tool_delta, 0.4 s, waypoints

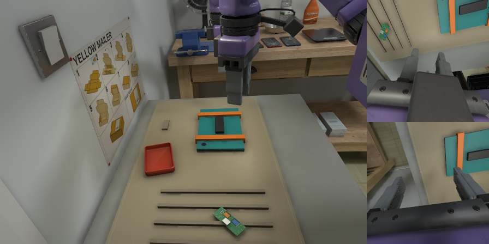R 98 284 761, 0 100 0, -10 0 -100, 94. L 90 238 452, 0 100 -1, 49 0 87, 36. Base. Camera 449, -6 55 83, 99 10 0

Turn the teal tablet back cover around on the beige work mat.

R500500500 L555568571500501575500
